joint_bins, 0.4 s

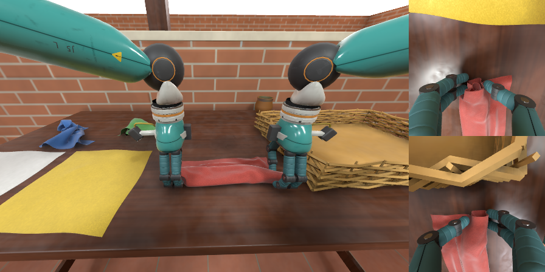R joints 78 55 -83 101 80 -72 -117, 448 -178 15, 0 0 -100, -100 -1 0, 29, tips 0 -22 143, 12 25 145, -12 25 145. L joints 85 38 -86 92 -97 73 73, 451 69 15, -1 0 -100, 100 2 -1, 26, tips 0 20 142, 12 -22 145, -12 -24 145. Torso joints 479. Base. Head 0 29. Camera 199 0 260, 88 0 -48, 0 -100 0

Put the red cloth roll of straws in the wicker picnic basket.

128 126 128 123 131 127 124 41 128 127 129 128 128 129 128 128 129 127 127 128 124 130 128 125 48 128 129 130 128 128 129 128 127 129 128 128 128 128 128 128
